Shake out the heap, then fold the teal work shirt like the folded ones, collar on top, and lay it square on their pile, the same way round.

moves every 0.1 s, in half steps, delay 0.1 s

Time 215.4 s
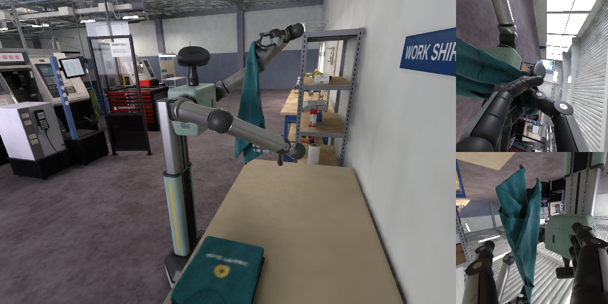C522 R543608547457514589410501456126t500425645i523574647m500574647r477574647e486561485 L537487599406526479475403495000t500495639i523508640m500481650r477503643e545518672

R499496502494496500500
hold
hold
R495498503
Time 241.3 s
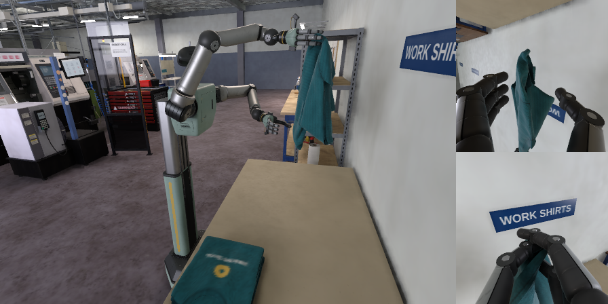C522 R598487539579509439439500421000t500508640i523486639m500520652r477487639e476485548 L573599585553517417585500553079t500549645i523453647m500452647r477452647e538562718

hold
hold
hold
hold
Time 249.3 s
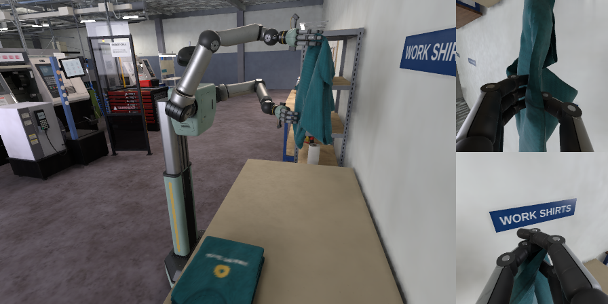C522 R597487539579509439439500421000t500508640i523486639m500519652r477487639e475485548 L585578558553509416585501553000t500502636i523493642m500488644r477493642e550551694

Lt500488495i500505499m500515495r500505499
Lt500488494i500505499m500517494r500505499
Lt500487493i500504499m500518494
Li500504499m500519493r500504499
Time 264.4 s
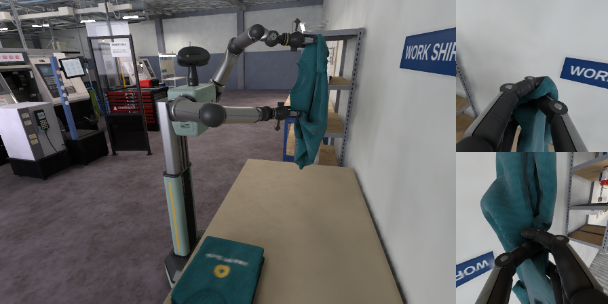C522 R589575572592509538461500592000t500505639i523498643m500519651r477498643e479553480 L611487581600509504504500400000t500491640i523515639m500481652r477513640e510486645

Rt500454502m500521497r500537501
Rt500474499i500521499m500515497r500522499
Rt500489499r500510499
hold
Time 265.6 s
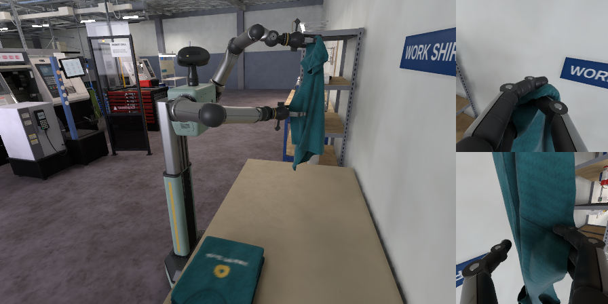C522 R589575572592509538461500592070t500455645i523543646m500544646r477543647e479553480 L611487581600509504504500400000t500491640i523515639m500481652r477513640e510486645

hold
hold
hold
hold
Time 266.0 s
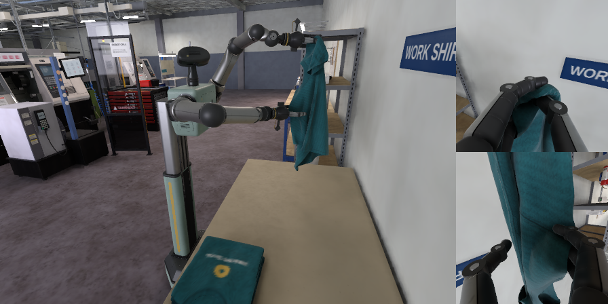C522 R589575572592509538461500592070t500455645i523543646m500544646r477543647e479553480 L611487581600509504504500400000t500492640i523515639m500482652r477513640e510486645

hold
hold
R492498499
R482498496
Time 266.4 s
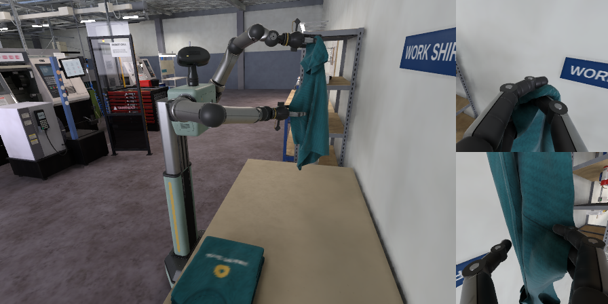C522 R588575571592509538461500592070t500455645i523543646m500544646r477543647e479553480 L611487581600509504504500400000t500492640i523515639m500482652r477513640e510486645

R471496493
R461494490
R456494486
R456494486e464498482
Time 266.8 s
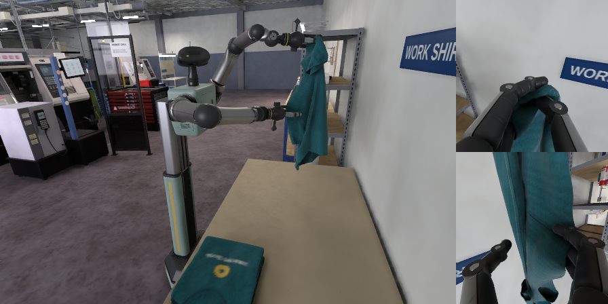C522 R582574569592509538461500592070t500455645i523543646m500544646r477543647e474553477 L611487581600509504504500400000t500492640i523515639m500482652r477513640e510486645

R458494487e465496485 Le499500491
R458496487e463498484
R463496490
R471496493
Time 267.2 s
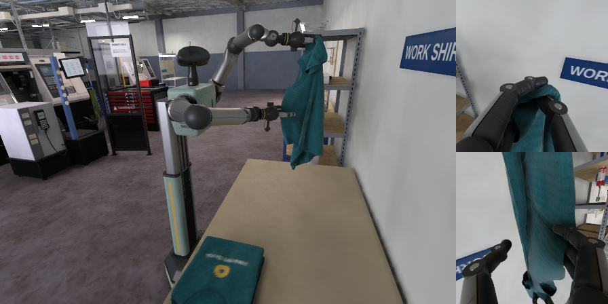C522 R573574565592509538462500592070t500455645i523543646m500544646r477543647e466553473 L611487581600509504504500400000t500492640i523515639m500482652r477513640e509486645

R484496497
R493498502m500499500
hold
hold
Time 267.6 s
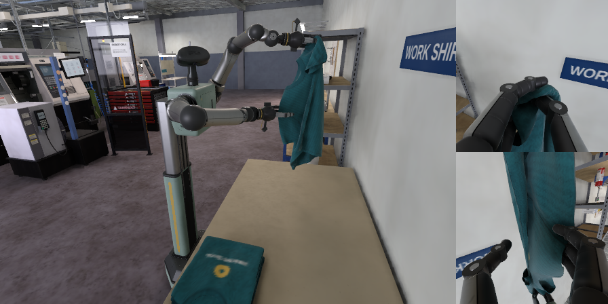C522 R570573564592509538461500592070t500456645i523543646m500543646r477543647e462553472 L611487581600509504504500400000t500492640i523515639m500481652r477513640e509486645

R499498504
Rm500499501
hold
R496498505
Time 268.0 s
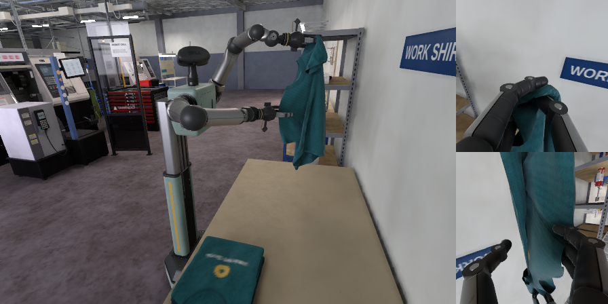C522 R570573564592509538461500592070t500456645i523543646m500543647r477543647e462553472 L611487581600509504504500400000t500492640i523515639m500482652r477513640e509486645

hold
Rm500500499
hold
hold
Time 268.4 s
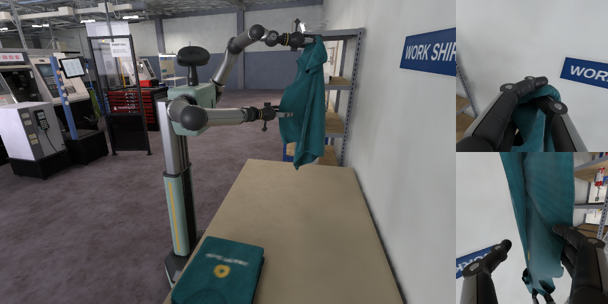C522 R570573564592509538461500592069t500455645i523543646m500542647r477543647e462553472 L611487581600509504504500400000t500492640i523515639m500482652r477513640e509486645

hold
Rm500501500
hold
hold
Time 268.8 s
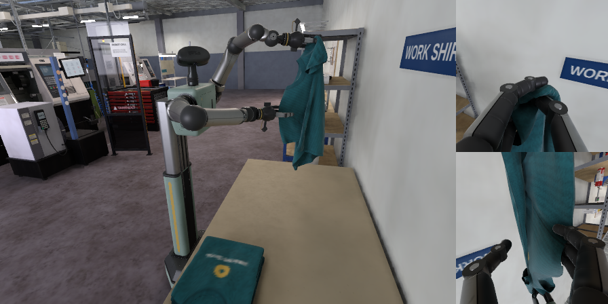C522 R570573564592509538461500592070t500455645i523543646m500543646r477543647e462553472 L611487581600509504504500400000t500491640i523515639m500481652r477513640e509486645

hold
hold
hold
hold
hold
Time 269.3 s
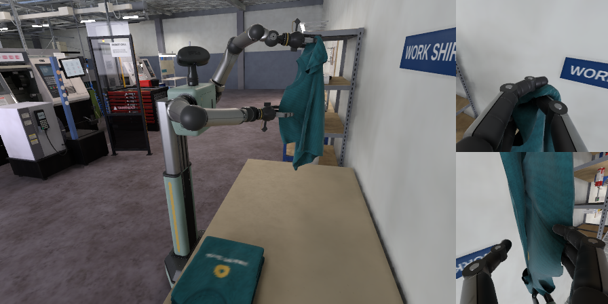C522 R570573564592509538461500592070t500455645i523543646m500543646r477543647e462553472 L611487581600509504504500400000t500492640i523515639m500482652r477513640e509486645

hold
hold
hold
hold
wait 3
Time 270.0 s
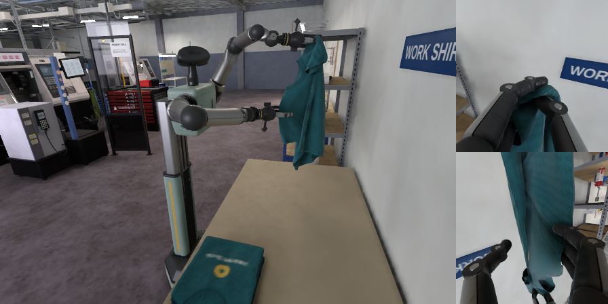C522 R570573564592509538461500592070t500455645i523543646m500543646r477543647e462553472 L611487581600509504504500400000t500491640i523515639m500481652r477513640e509486645

Rt500497500i500503500m500503500r500503500
Rt500493500i500507500m500506500r500507500 Lt500483487
Rt500490500i500510500m500509500r500510500
Rt500488500i500512500m500511500r500511500
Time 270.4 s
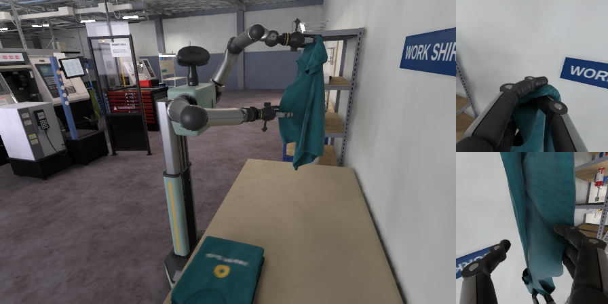C522 R570573564592509538461500592077t500452645i523546647m500547647r477547647e462553472 L611487581600509504504500400000t500492640i523515639m500482652r477513640e509486645

Rt500488500i500512500m500512500r500512500
Rt500487500i500512500m500512500r500512500
Rt500487500i500512500m500512500r500512500
Rt500487500i500512500m500511500r500512500
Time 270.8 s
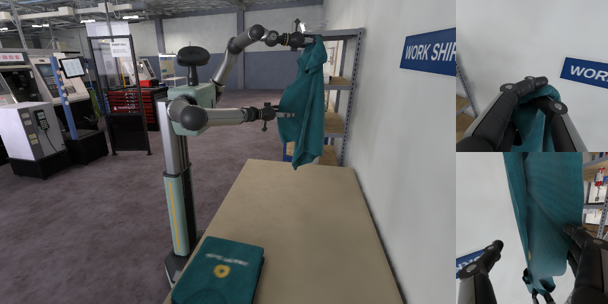C522 R570573564592509538461500592104t500439645i523561647m500561647r477561647e462553472 L611487581600509504504500400000t500492640i523515639m500482652r477513640e509486645

Rt500488499m500508500r500509500
Rt500492500i500508500m500507500r500507500
Rt500495500
hold
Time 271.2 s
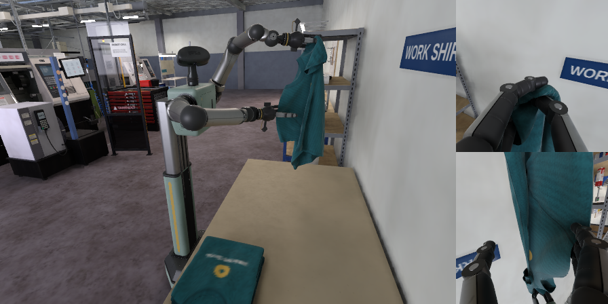C522 R570573564592509538461500592126t500426645i523573647m500573647r477573647e462553472 L611487581600509504504500400000t500492640i523515639m500482652r477513640e509486645

Rt500499500
hold
hold
hold
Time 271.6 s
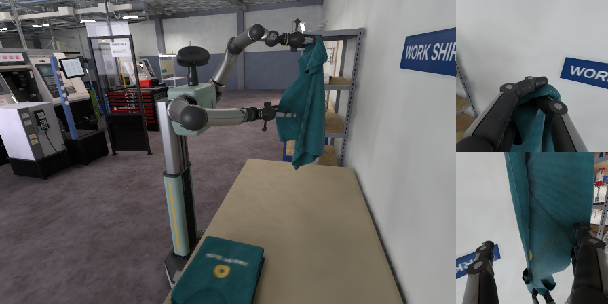C522 R570573564592509538461500592126t500424645i523574647m500574647r477574647e462553472 L611487581600509504504500400000t500492640i523515639m500482652r477513640e509486645

hold
hold
hold
hold
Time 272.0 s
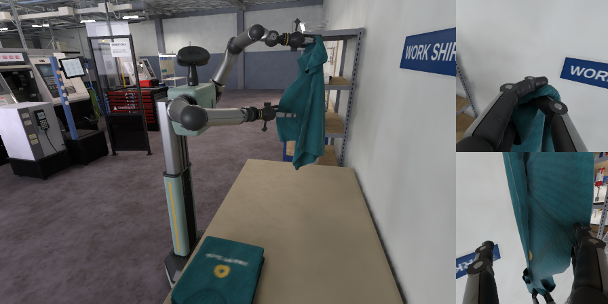C522 R570573564592509538461500592126t500424645i523574647m500574647r477574647e462553472 L611487581600509504504500400000t500492640i523515639m500481652r477513640e509486645

hold
hold
hold
hold
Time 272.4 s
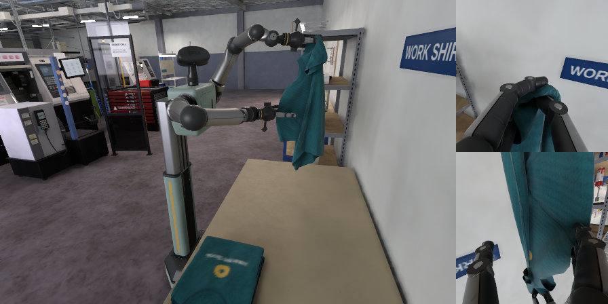C522 R570573564592509538461500592126t500424645i523574647m500574647r477574647e462553472 L611487581600509504504500400000t500492640i523515639m500482652r477513640e509486645

hold
hold
hold
hold
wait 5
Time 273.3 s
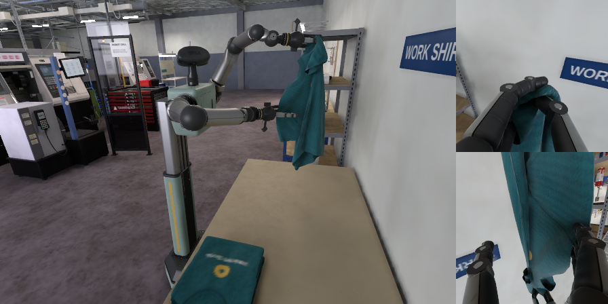C522 R570573564592509538461500592126t500424645i523574647m500574647r477574647e462553472 L611487581600509504504500400000t500491640i523515639m500481652r477513640e509486645

hold
hold
hold
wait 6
Ri500503498r500503499
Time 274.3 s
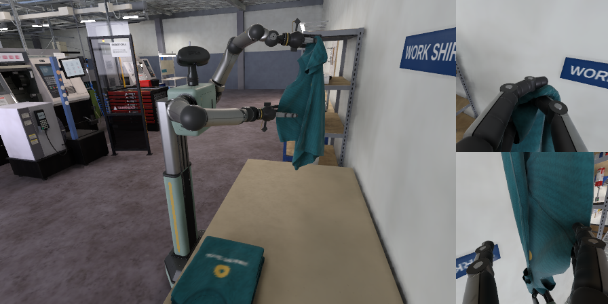C522 R570573564592509538461500592126t500424645i523574647m500574647r477574647e462553472 L611487581600509504504500400000t500491640i523515639m500481652r477513640e509486645

Ri500511494r500511495
Ri500516492r500516492
Ri500522487r500522486
Ri500517489r500515490
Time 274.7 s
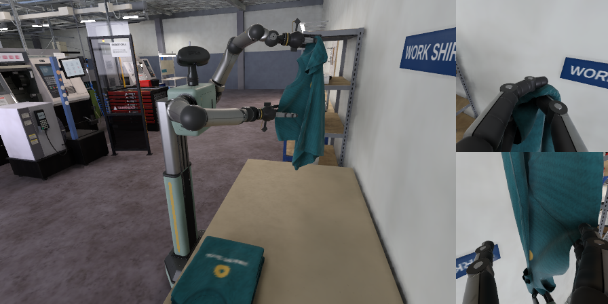C522 R570573564592509538461500592126t500424645i523589640m500574647r477589640e462553472 L611487581600509504504500400000t500492640i523515639m500482652r477513640e509486645

Ri500512491r500512491
Ri500509493r500508494
hold
hold
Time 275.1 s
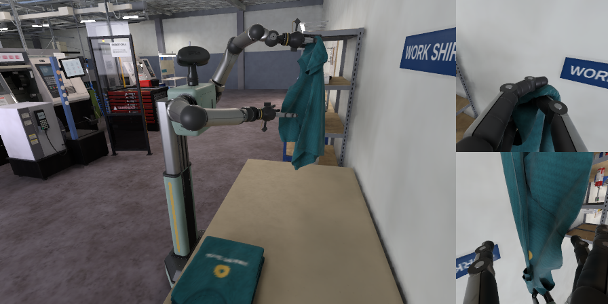C522 R570573564592509538461500592126t500424645i523602630m500574647r477602630e462553472 L611487581600509504504500400000t500492640i523515639m500482652r477513640e509486645

Ri500501499
Rr500501499
hold
hold
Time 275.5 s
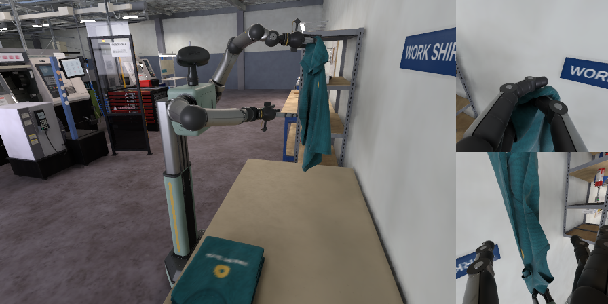C522 R570573564592509538461500592126t500424645i523603629m500574647r477601630e462553472 L611487581600509504504500400000t500491640i523515639m500481652r477513640e509486645

hold
hold
Rr500502498
hold
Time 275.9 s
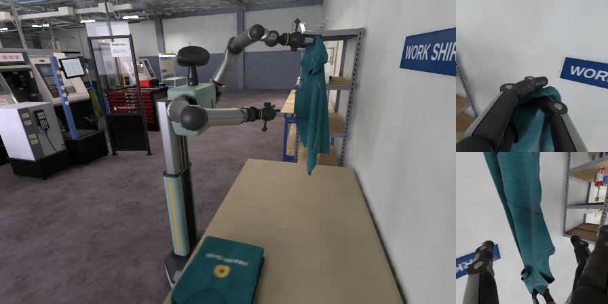C522 R570573564592509538461500592126t500424645i523603629m500574647r477601631e462553472 L611487581600509504504500400000t500492640i523515639m500482652r477513640e509486645

hold
hold
hold
hold
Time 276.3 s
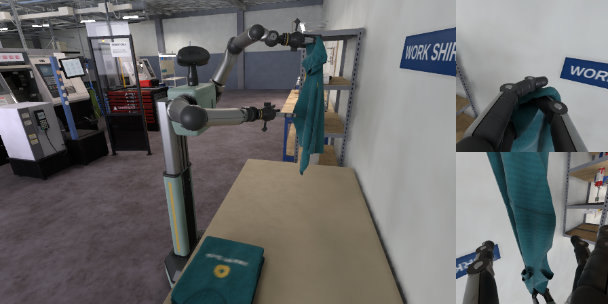C522 R570573564592509538461500592126t500424645i523603629m500574647r477601631e462553472 L611487581600509504504500400000t500492640i523515639m500482652r477513640e509486645

hold
hold
hold
hold
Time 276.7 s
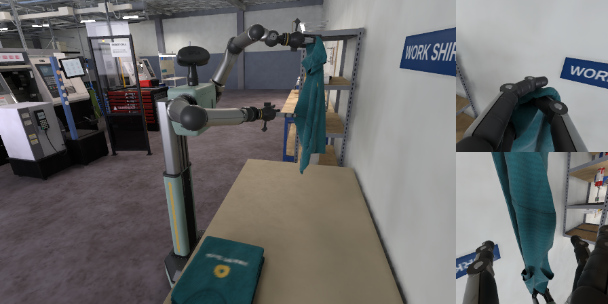C522 R570573564592509538461500592126t500424645i523603629m500574647r477601631e462553472 L611487581600509504504500400000t500492640i523515639m500482652r477513640e509486645

hold
hold
hold
hold
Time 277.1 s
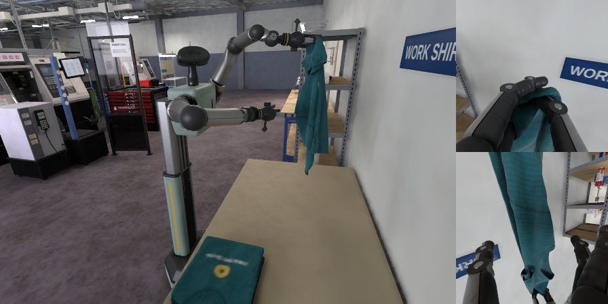C522 R570573564592509538461500592126t500424645i523603629m500574647r477601631e462553472 L611487581600509504504500400000t500492640i523515639m500482652r477513640e509486645

hold
hold
hold
hold
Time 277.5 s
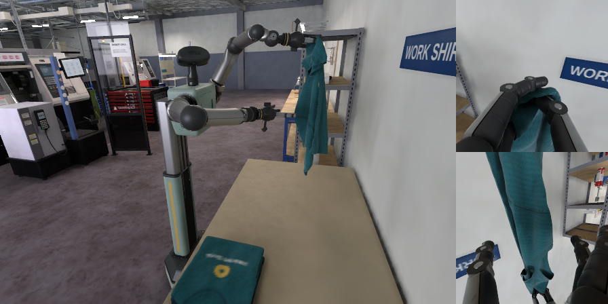C522 R570573564592509538461500592126t500424645i523603629m500574647r477601631e462553472 L611487581600509504504500400000t500492640i523515639m500481652r477513640e509486645

hold
hold
hold
hold
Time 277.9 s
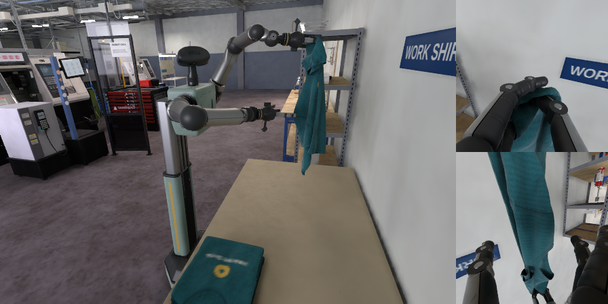C522 R570573564592509538461500592126t500424645i523603629m500574647r477601631e462553472 L611487581600509504504500400000t500492640i523515639m500482652r477513640e509486645

hold
hold
hold
hold
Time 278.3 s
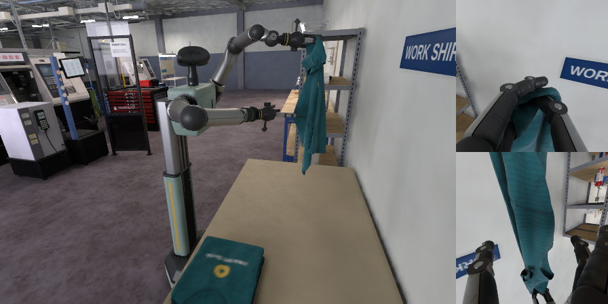C522 R570573564592509538461500592126t500424645i523603629m500574647r477601631e462553472 L611487581600509504504500400000t500492640i523515639m500482652r477513640e509486645

hold
hold
hold
hold
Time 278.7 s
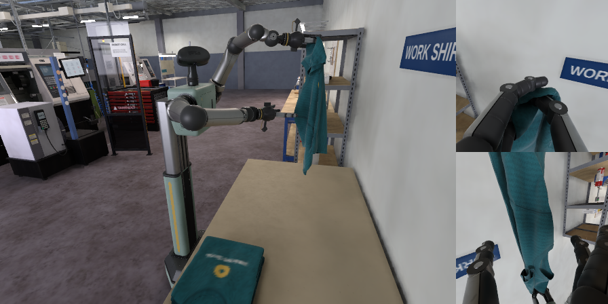C522 R570573564592509538461500592126t500424645i523603629m500574647r477601631e462553472 L611487581600509504504500400000t500491640i523515639m500481652r477513640e509486645

hold
hold
hold
hold
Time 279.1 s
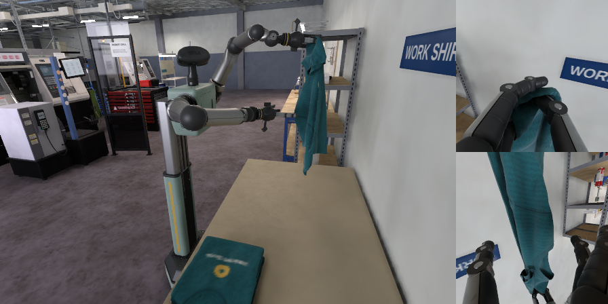C522 R570573564592509538461500592126t500424645i523603629m500574647r477601630e462553472 L611487581600509504504500400000t500492640i523515639m500482652r477513640e509486645

hold
hold
hold
hold
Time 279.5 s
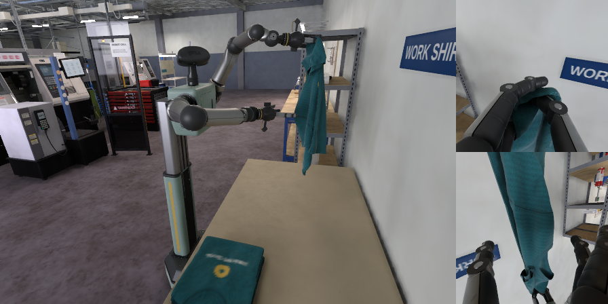C522 R570573564592509538461500592126t500424645i523603629m500574647r477601630e462553472 L611487581600509504504500400000t500492640i523515639m500482652r477513640e509486645

hold
hold
hold
hold
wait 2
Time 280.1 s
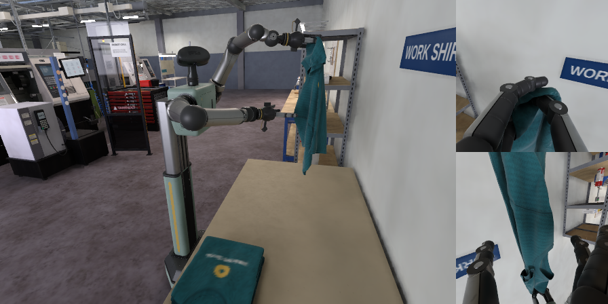C522 R570573564592509538461500592126t500424645i523603629m500574647r477601630e462553472 L611487581600509504504500400000t500492640i523515639m500482652r477513640e509486645

hold
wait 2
R496500513500506500500t500501500m500499500r500501499
R493502523500510500500t500505500m500495500
R491504535500516500500t500508500m500492500
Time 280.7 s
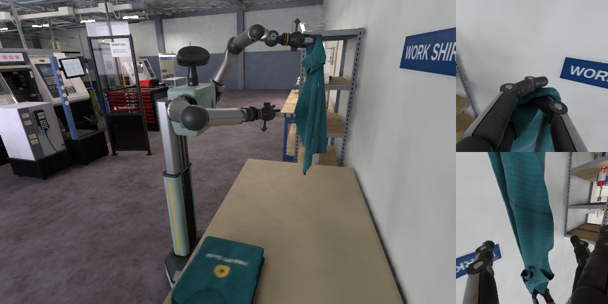C522 R570574565593509536464500593126t500425645i523603629m500573647r477601631e463553472 L611487581600509504504500400000t500492640i523515639m500482652r477513640e509486645

R489506541500520500500t500510500m500490500
R490508545500522500500t500510499m500490499r500502498
R492506544501524498500t500509499m500489499e580510544
R493506542501524498500t500507500m500489500e585494556
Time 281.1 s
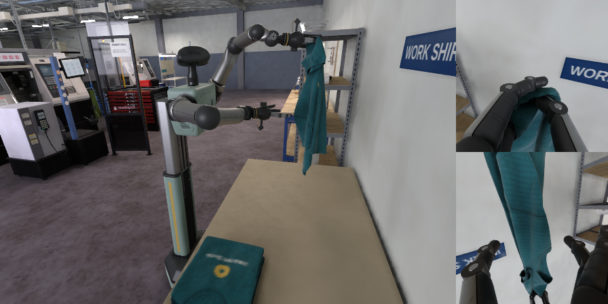C522 R568575574598508519481500598103t500438645i523603629m500559646r477600631e479555480 L611487581600509504504500400000t500492640i523515639m500482652r477513640e509486645

R495506542500522500500t500506499m500489500e586460572
R500506540500522500500t500506500m500489501e585440584
R504506539500524500500t500507499m500488500
R506508540498524499500t500508500m500489500
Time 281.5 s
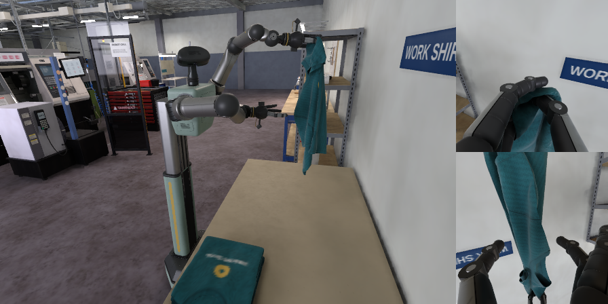C522 R568577580599509505495500600087t500443645i523603629m500548647r477600631e493547493 L611487581600509504504500400000t500492640i523515639m500482652r477513640e509486645

R509506538500524500500t500509500m500495500
R509504538501522498500t500509500m500496500
R509508537500522500500t500509500
R510506535500522500500t500509500
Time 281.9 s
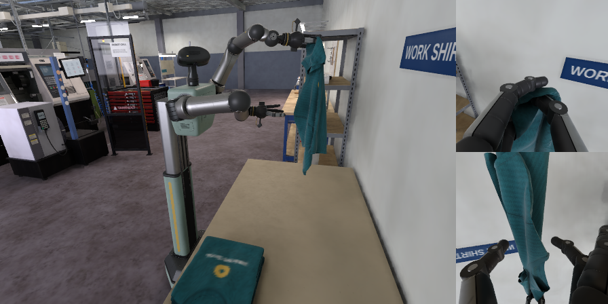C522 R570579588599508487513500599070t500452645i523603629m500540647r477600631e506546510 L611487581600509504504500400000t500492640i523515639m500481652r477513640e509486645

R512506535500522500500t500501500i500499501m500493499r500502498
R516504536500522500500t500512499i500495504m500477495r500499500
R516506535500522500500t500501500i500499500m500501500r500503497
R512504527501518498500t500503500i500501499m500506501
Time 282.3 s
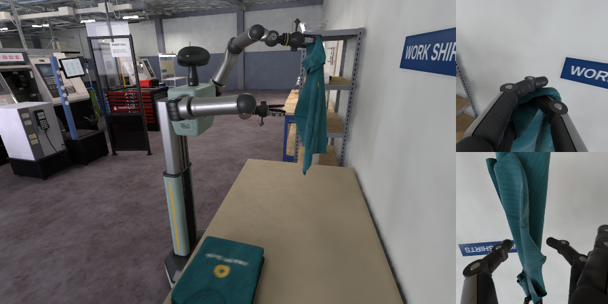C522 R574580596595509471529500596050t500460645i523600631m500527645r477598633e514552526 L611487581600509504504500400000t500492640i523515639m500482652r477513640e509486645

R509502519501512498500r500504496
R503500509500506500500r500504496
hold
Rr500504496
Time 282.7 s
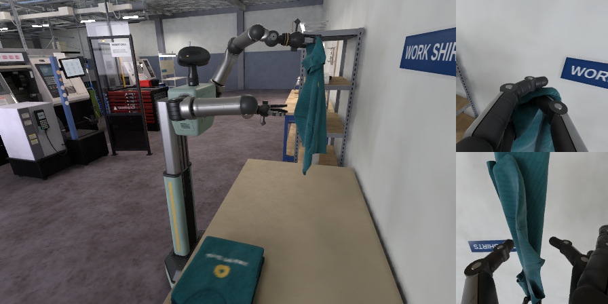C522 R576581599592509463537500593059t500460645i523603629m500537647r477598633e517555535 L611487582600509504504500400000t500492640i523515639m500482652r477513640e509486645

hold
hold
hold
Rr500504496
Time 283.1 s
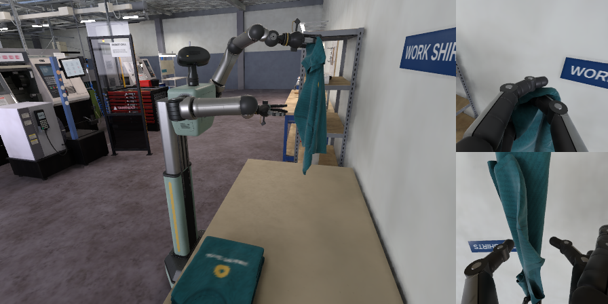C522 R576581599593509463537500593059t500460645i523603629m500538647r477598633e517555535 L611487581600509504504500400000t500491640i523515639m500481652r477513640e509486645

R496500499
hold
R496498499
Rr500504496
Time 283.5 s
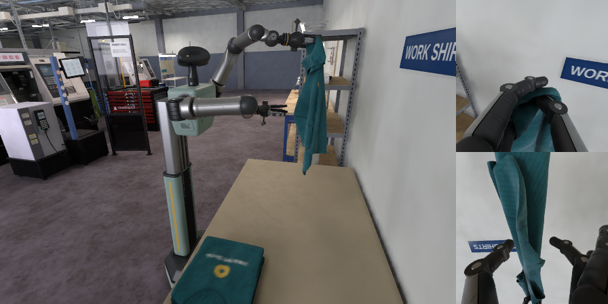C522 R576581599593509463537500593059t500460645i523603629m500538647r477598634e517555534 L611487582600509504504500400000t500492640i523515639m500482652r477513640e509486645

hold
R499498497t500503500m500497500r500505495
R502498488t500505500m500495500
R507498479
R512498470t500505500m500495500e494500473
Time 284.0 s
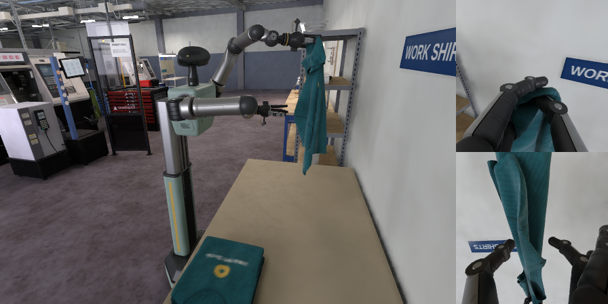C522 R577581597593509463537500593054t500463645i523603629m500535647r477598633e517555533 L611487582600509504504500400000t500492640i523515639m500482652r477513640e509486645

R517498466i500499501m500496499r500505496e490498472
R522498469t500511498i500496504m500484497r500502498
R527498475t500502500i500500501m500498500r500504496
R531498482t500502500m500498501
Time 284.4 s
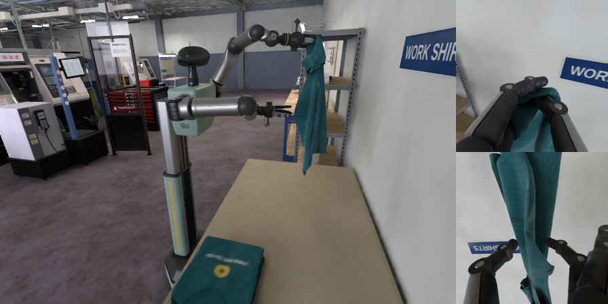C522 R583581590593509463537500593036t500470644i523601630m500524645r477598633e515555527 L611487581600509504504500400000t500492640i523515639m500482652r477513640e509486645

R532498485t500500501m500504502r500503498
R534498486i500501499
R530498486t500501500m500501500r500504496
R520498490r500503497
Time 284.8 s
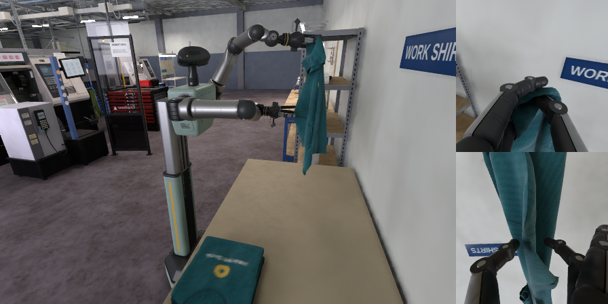C522 R590581586593509463537500593040t500470645i523601631m500528647r477600631e514559524 L611487581600509504504500400000t500492640i523515639m500482652r477513640e509486645

R513498493i500502498
hold
hold
hold
hold
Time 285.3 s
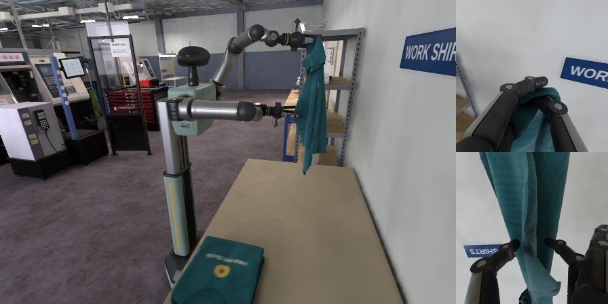C522 R592581585593509463537500593040t500470645i523601631m500528647r477602629e514560524 L611487581600509504504500400000t500491640i523515639m500481652r477513640e509486645

hold
R497498501
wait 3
Rt500503500i500502498m500497500
Rt500504499i500501499m500494499
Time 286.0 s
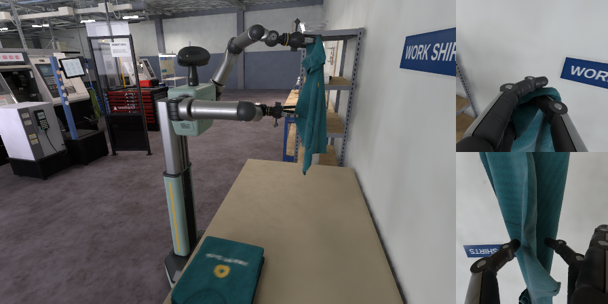C522 R592581586593509463537500593040t500470645i523601631m500528647r477602629e514560524 L611487581600509504504500400000t500492640i523515639m500482652r477513640e509486645

Rt500501500i500502498m500499500
Rt500501500m500498500
Rt500508498i500501499m500488497r500497502
Rt500502500i500502498m500498500r500501500
